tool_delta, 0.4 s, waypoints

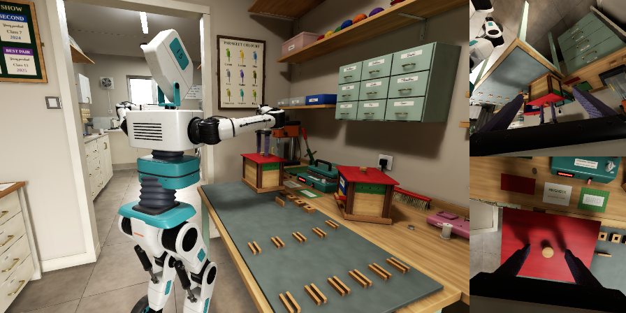R 171 235 1278, 0 100 0, 34 0 -94, 90. L -237 145 1424, 71 68 -18, 24 0 97, 128. Base. Camera 1240, 0 20 98, 100 0 0

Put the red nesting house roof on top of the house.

R492518451500500500500 L500500500 B500500500
